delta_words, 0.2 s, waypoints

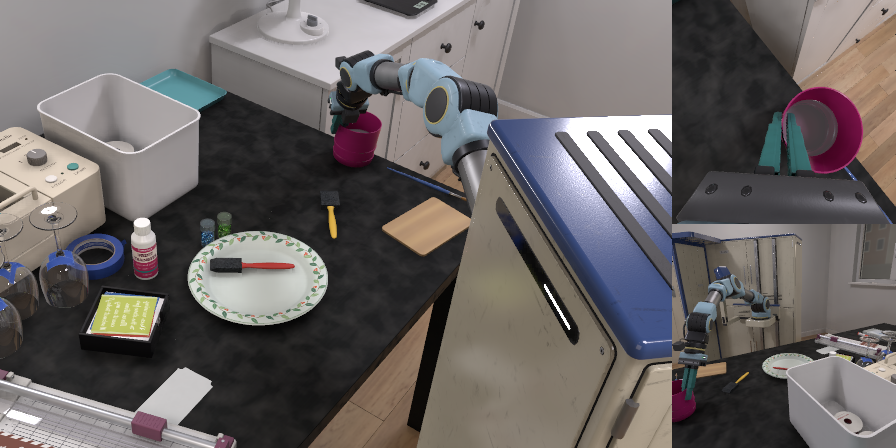R 83 948 1572, -12 86 49, 97 0 24, 7. Camera 1032, 5 62 79, 100 -8 0

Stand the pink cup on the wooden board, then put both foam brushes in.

R right 21 up 38 near 31 tipaway 0 close 7
